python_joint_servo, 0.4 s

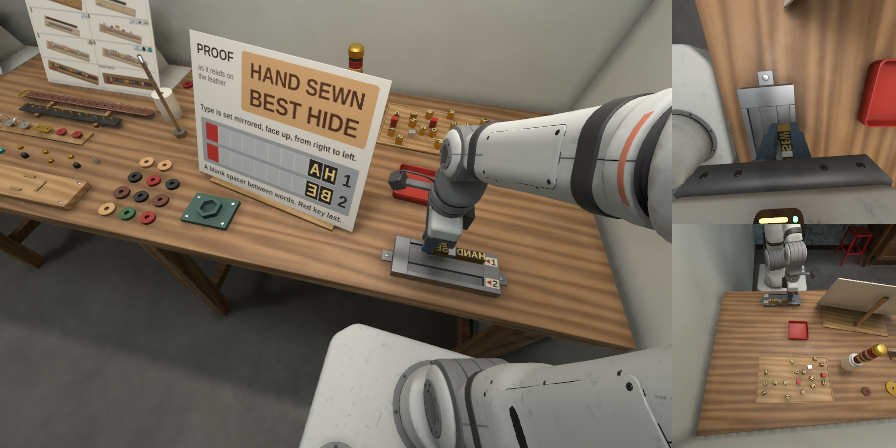R joints -17 -9 141 0 48 -76, 323 82 52, 0 0 -100, 100 6 0, 17. Torso joints 362. Base. Camera -8 170 541, 54 16 -83, 29 -96 0
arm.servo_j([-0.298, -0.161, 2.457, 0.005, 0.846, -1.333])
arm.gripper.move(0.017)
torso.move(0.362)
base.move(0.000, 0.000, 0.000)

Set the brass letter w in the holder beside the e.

arm.servo_j([-0.285, -0.139, 2.474, 0.005, 0.807, -1.346])
arm.gripper.move(0.010)
